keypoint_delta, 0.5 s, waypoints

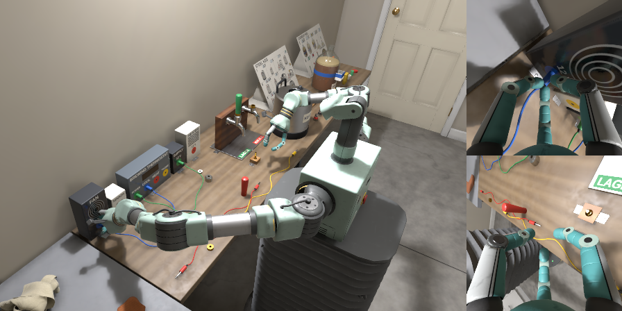R 208 963 1391, -45 76 -46, 54 65 54, 36, tips 0 -26 147, 23 13 147, -23 13 147. L -427 1047 943, -55 73 39, -60 -68 42, 10, tips 0 20 146, 9 -5 144, -9 -4 144. Base. Camera 1105, 3 59 80, 100 -5 0

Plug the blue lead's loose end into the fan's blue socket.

R500500500502503503497497498t500500500i500500501m500500501 L505494500489487508510511493t500500500i511493502m490493503 B500500500
